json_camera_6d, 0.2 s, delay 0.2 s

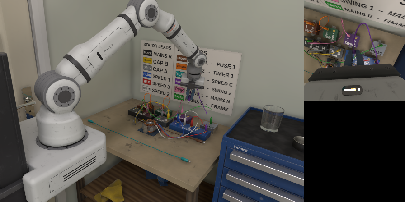R 196 -22 1269, -5 78 62, 97 19 -17, 11. Base. Camera 602, 3 -93 -36
{"arm": {"position": [0.196, -0.022, 1.269], "rotation": [0.254, -0.588, 0.768, 0.966, 0.195, -0.170], "gripper": 0.011}, "base": [0.000, 0.000, 0.000]}

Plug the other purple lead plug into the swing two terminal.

{"arm": {"position": [0.204, 0.025, 1.332], "rotation": [0.130, -0.787, 0.603, 0.991, 0.096, -0.089], "gripper": 0.000}, "base": [0.000, 0.000, 0.000]}
